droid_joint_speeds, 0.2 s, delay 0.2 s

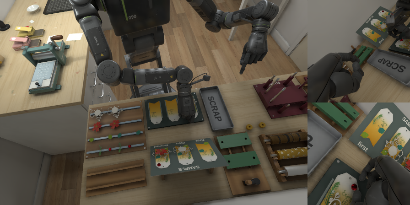R joints 62 0 -90 77 26 -84 91, 483 91 11, 0 0 -100, 99 -15 0, 12, tips 17 29 106, 17 67 108, 7 44 65, -10 43 58, -22 41 52. L joints 1 38 31 114 74 -85 -32, 392 384 162, 23 -16 -96, -80 54 -28, 0, tips 33 -78 94, 29 -110 122, 6 -40 64, -10 -38 59, -22 -38 55. Torso joints 374. Base. Camera 786 -104 747, -50 6 -86, 28 96 -9

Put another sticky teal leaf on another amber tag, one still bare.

[0.09, 0.67, 0.00, 0.67, 0.05, 0.06, -0.16, 0.87, 0.000, 0.000, 0.000, 0.000, -0.003, 0.005, 0.000, 0.003, 0.011, 0.000, -0.015, 0.008, 0.002, -0.005, 0.003, -0.01, 0.00, 0.00, -0.01, 0.00, 0.00, -0.01, 1.00, 0.000, 0.000, 0.000, 0.000, 0.000, 0.000, 0.000, 0.000, 0.000, 0.000, 0.000, 0.000, 0.000, 0.000, 0.000, 0.003, 0.000, 0.000, 0.00]
